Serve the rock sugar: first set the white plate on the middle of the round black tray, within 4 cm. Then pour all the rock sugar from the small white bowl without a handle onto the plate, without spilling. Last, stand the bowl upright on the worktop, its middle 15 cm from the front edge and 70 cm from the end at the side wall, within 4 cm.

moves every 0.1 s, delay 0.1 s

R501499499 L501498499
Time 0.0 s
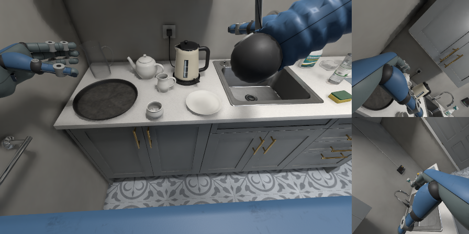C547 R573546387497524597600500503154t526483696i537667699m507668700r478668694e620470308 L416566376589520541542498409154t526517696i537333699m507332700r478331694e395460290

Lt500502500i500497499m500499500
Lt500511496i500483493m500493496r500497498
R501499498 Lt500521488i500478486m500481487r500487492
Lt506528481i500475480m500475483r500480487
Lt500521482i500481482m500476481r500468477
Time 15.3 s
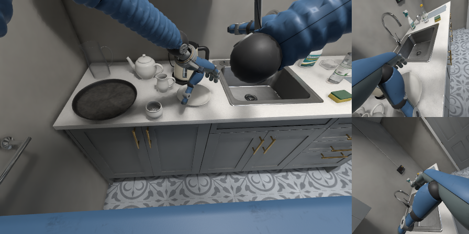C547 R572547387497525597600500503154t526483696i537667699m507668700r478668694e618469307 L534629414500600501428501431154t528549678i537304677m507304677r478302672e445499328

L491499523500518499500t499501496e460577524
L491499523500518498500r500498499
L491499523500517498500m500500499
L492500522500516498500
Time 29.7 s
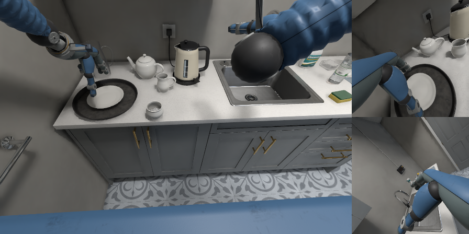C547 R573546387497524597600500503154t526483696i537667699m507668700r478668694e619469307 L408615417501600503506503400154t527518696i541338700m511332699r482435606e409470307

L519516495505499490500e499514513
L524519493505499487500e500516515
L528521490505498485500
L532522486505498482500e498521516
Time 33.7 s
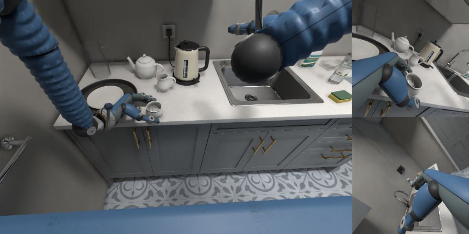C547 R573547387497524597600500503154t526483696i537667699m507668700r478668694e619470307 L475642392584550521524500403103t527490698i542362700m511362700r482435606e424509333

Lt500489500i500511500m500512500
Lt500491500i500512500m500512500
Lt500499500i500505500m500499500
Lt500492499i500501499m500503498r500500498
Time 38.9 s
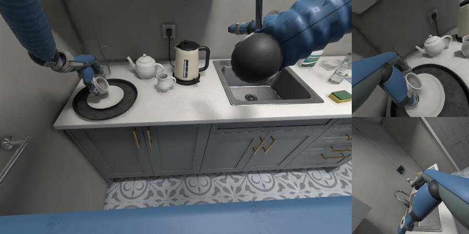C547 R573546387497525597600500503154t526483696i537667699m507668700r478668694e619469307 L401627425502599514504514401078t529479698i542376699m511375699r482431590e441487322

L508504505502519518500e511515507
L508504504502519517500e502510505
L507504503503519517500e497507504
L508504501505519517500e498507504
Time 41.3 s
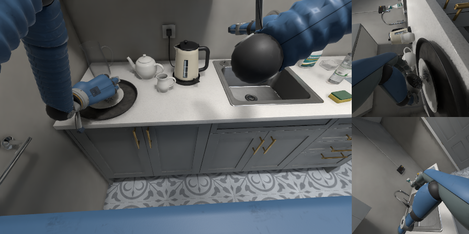C547 R573547387497525597600500503154t526483696i537667699m507668700r478668694e619470307 L405630422458537583414512451078t527479698i542376699m511375699r482431590e443508332

L488502489513503509500
L488502490514502509500
L489502490514502509500
L490503490515501510500
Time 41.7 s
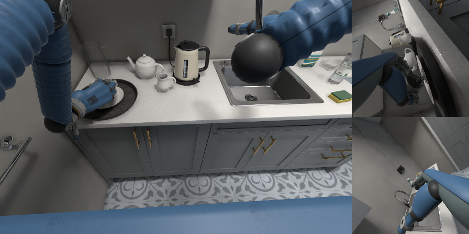C547 R573547387497525597600500503154t526483696i537667699m507668700r478668694e619470307 L401630420458520588411510455078t527479698i542376699m511375699r482431590e441519335

L491503490515501510500
L493503491516500510500
L494503491516499510500
L496503492515499509500
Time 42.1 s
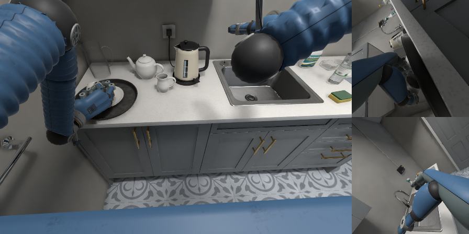C547 R573547387497525597600500503154t526483696i537667699m507668700r478668694e619469307 L399631417458501591410508458078t527479698i542376699m511375699r482431590e439531338

L496503493512499508500
L497501495508499506500
hold
L499498498502500501500
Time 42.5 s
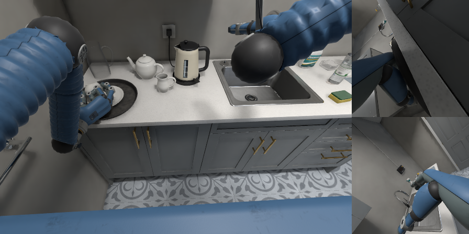C547 R573547387497525597600500503154t526483696i537667699m507668700r478668694e619469307 L398631415457488590410506457078t527479698i542376699m511375699r482431590e439540338

hold
L500498499500500500500
hold
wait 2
L502495500497500498500
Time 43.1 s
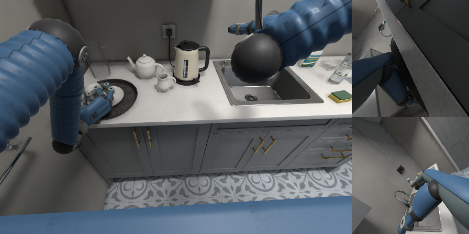C547 R573547387497524597600500503154t526483696i537667699m507668700r478668694e619470307 L398631416457488589410506458078t527479698i542376699m511375699r482431590e439540338

L504491502493501496500
L508484505488501493500
L510480507484500490500
L513477509481500488500
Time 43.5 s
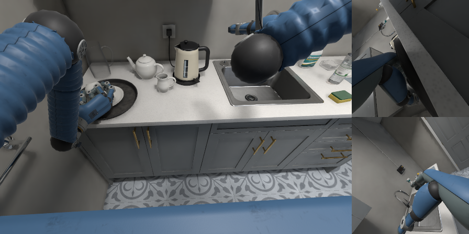C547 R573547387497524597600500503154t526483696i537667699m507668700r478668694e619470307 L399629417457497590410506458078t527479698i542376699m511375699r482431590e441530337

L515477509479499486500
L516480510479497486500e505434482
L517483510479495485500e492432479
L518486511480494486500e489439479
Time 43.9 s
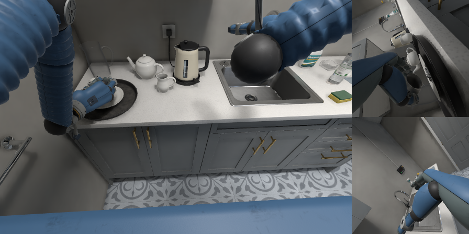C547 R573547387497524597600500503154t526483696i537667699m507668700r478668694e619470307 L403625420457520588411509455078t527479698i542376699m511375699r482431590e444514334

L518488510481494486500
L516490508483495488500
L513492506486496490500
L508493503491498493500
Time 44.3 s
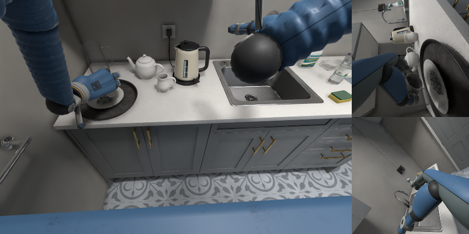C547 R573547387497524597600500503154t526483696i537667699m507668700r478668694e619470307 L409624423455546577417511445078t527479698i542376699m511375699r482431590e443493326

hold
hold
L500498499
hold
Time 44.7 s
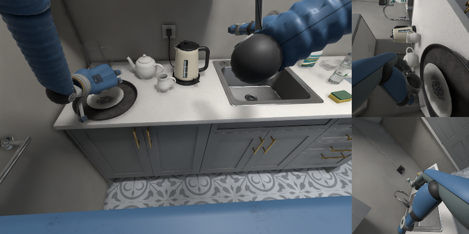C547 R573547387497524597600500503154t526483696i537667699m507668700r478668694e619470307 L410623424456553573418511443078t527479698i542376699m511375699r482431590e442490324

hold
L506497497498499497500
L513496494495497495500
L523494490491496491500
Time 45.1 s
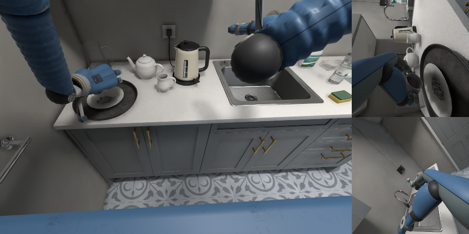C547 R573547387497524597600500503154t526483696i537667699m507668700r478668694e619470307 L411623424457553573418512443078t527479698i542376699m511375699r482431590e442490324

L530494486488494489500
L536493483485493486500
L540492483484493485500t502472496i498514499
L542491483484492483500
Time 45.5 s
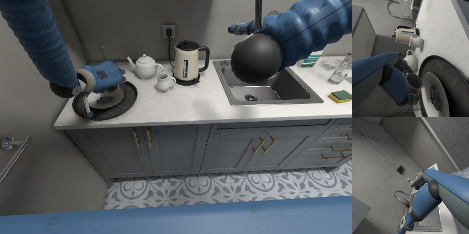C547 R573547387497524597600500503154t526483696i537667699m507668700r478668694e619470307 L419623420459566564424514437078t527479698i542376699m511375699r482431590e443482319

L542492484484491483500
L540493485485490482500
L539494487486489481500
L537494489488487481500
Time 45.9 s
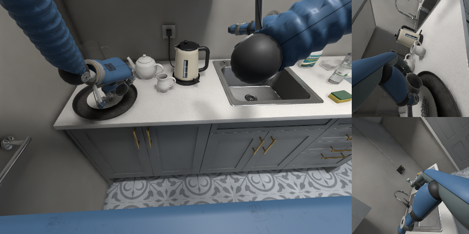C547 R573547387497524597600500503154t526483696i537667699m507668700r478668694e619470307 L433622415467582547433514427078t527479698i542376700m511375699r482431590e442473313

L536494491489486481500
L535495491490486481500
L534495491490486481500
L533496491490486481500
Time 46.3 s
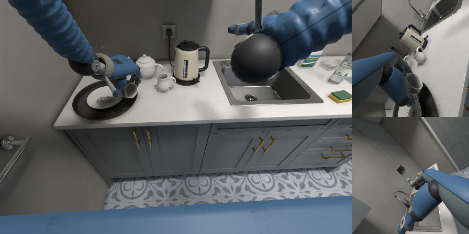C547 R573547387497524597600500503154t526483696i537667699m507668700r478668694e619470307 L445622411479593530449516416078t527479698i542376700m511375699r482431590e438469310

L533496492490485481500
L533497493491485481500
L533497494492485481500
L532498496494485481500
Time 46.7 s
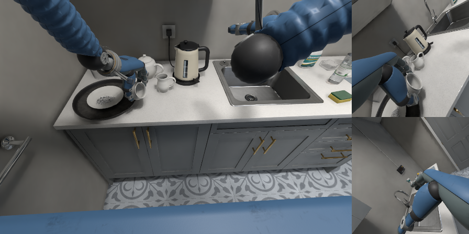C547 R573547387497524597600500503154t526483696i537667699m507668700r478668694e619470307 L457622408494598517467514407078t527479698i542376700m511375699r482431590e434469309

L532498497496485480500
L531498499498485480500
L530498500498485479500
L530499501499485479500
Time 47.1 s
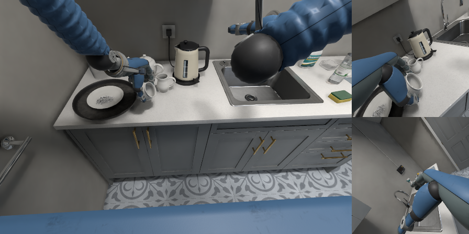C547 R573547387497525597600500503154t526483696i537667699m507668700r478668694e619470307 L470622407515598512489514402078t527479698i542376700m511375699r482431590e431471311

L530499501499484479500
L531500501499484480500
L531499501499484480500
L532501501499485480500
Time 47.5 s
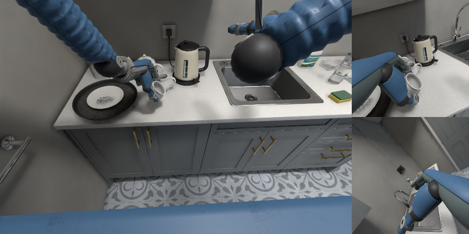C547 R573547387497525597600500503154t526483696i537667699m507668700r478668694e619470307 L480622408533593515508513401078t527479698i542376700m511375699r482431590e428474313

L534502503500486479500
L537506506501487478500
L541508509502488477500
L546512513503489477500
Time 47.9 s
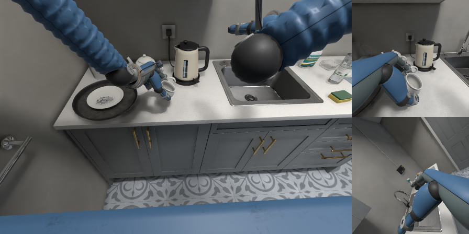C547 R573547387497525597600500503154t526483696i537667699m507668700r478668694e619470307 L493623410552583523529508405078t527479698i542376700m511375699r482431590e424484321

L550514516505490476500
L553517517506491476500
L553519518506491476500
L548525516506492478500
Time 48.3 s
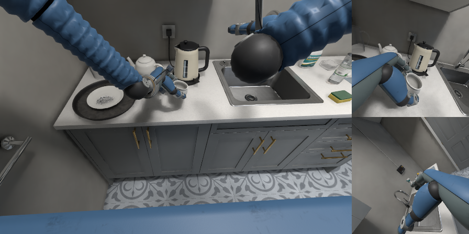C547 R573547387497525597600500503154t526483696i537667699m507668700r478668694e619470307 L508626415565569532540504408078t527479698i542376700m511375699r482431590e422498328

L540530513505494482500
L526532507504496488500
L513530502503498493500
L503525499
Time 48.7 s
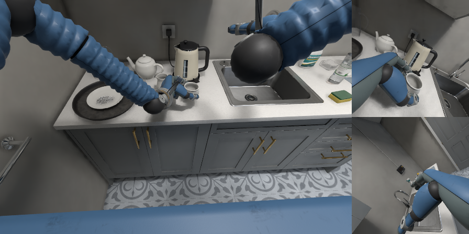C547 R573547387497525597600500503154t526483696i537667699m507668700r478668694e619469307 L523635421575553540547500412078t527479698i542376700m511375699r482431590e424521336

L500520498t500478498i499510499m500511498
L499512498t500493500i499503500m500504500
Lt500501500i500499500m500499500
Lt501502500i500498500m500498500
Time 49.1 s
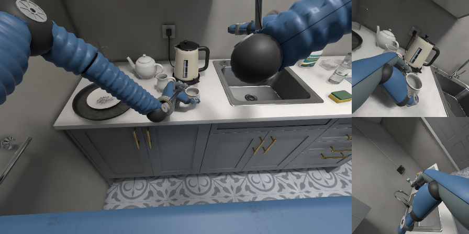C547 R573547387497525597600500503154t526483696i537667699m507668700r478668694e619469307 L524642421576550542548500412079t526480698i542376700m511374700r482431590e425530337

L499500498t500503500i500497500m500497500
Lt500504500i500496500m500496500
Lt500510500i500486500m500489500r500502507
Lt500516500i500480500m500482500r500504510
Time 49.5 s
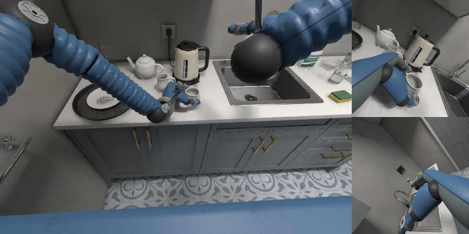C547 R573547387497524597600500503154t526483696i537667699m507668700r478668694e618470307 L524643421576550541548500412089t527484698i542371700m511369700r482432591e425531338

L499498499t500512500r500504510
Li500494499r500501508
Lt500501500r500500506
hold
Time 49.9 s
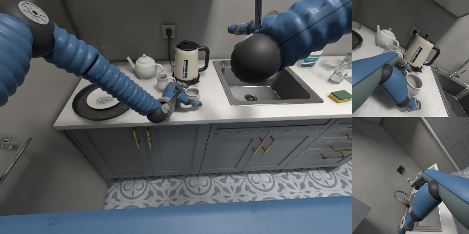C547 R573547387497524597600500503154t526483696i537667699m507668700r478668694e618470307 L524643421576550542548500412119t527498698i542353700m511353700r482436603e425531338

hold
L494490496
L489481493
L482470490
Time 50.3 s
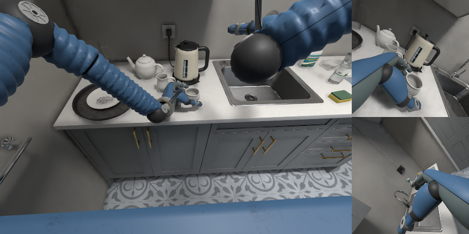C547 R573547387497524597600500503154t526483696i537667699m507668700r478668694e618470307 L524643421576550541548500412119t527498698i542353700m511353700r482436606e425531337

L479464487
L474457483
L470452479
L466448473
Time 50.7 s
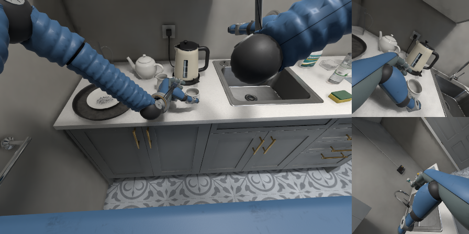C547 R573547387497524597600500503154t526483696i537667699m507668700r478668694e619470307 L518633418576550542548501412119t527498698i542353700m511353700r482436606e419521335

L463447468
L462452464
L465458464
L471468469
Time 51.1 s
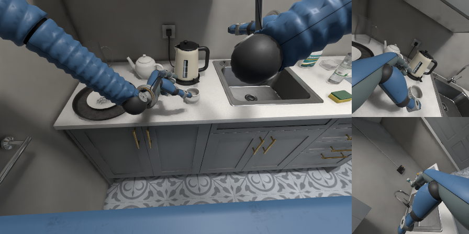C547 R573547387497524597600500503154t526483696i537667699m507668700r478668694e619470307 L505615407575551542549501413119t527498698i542353700m511353700r482436606e404502326

L479476477
L487486486
hold
L497497496
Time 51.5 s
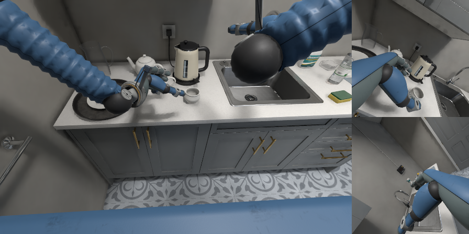C547 R573547387497524597600500503154t526483696i537667699m507668700r478668694e619470308 L499608401576550542548500412119t527498698i542353700m511353700r482436606e398497322

hold
hold
hold
hold
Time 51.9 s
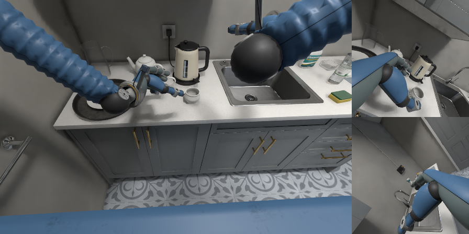C547 R573547387497524597600500503154t526483696i537667699m507668700r478668694e619470307 L498608400576550542548500412119t527498698i542353700m511353700r482436606e398497322

hold
hold
hold
hold
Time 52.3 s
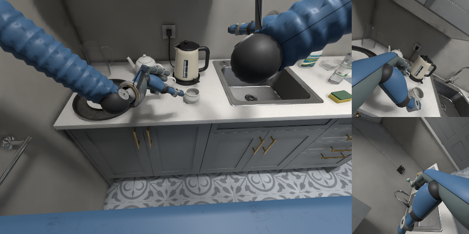C547 R573547387497524597600500503154t526483696i537667699m507668700r478668694e619470307 L498608400576550541548500412119t527498698i542353700m511353700r482436606e398497322

hold
hold
hold
hold
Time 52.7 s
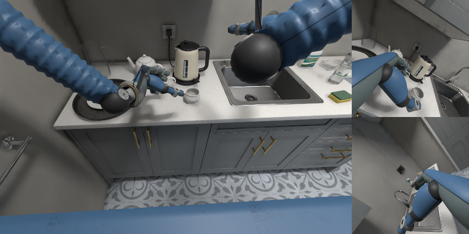C547 R573547387497524597600500503154t526483696i537667699m507668700r478668694e619470307 L498608400576550541548500412119t527498698i542353700m511353700r482436606e398497322

done
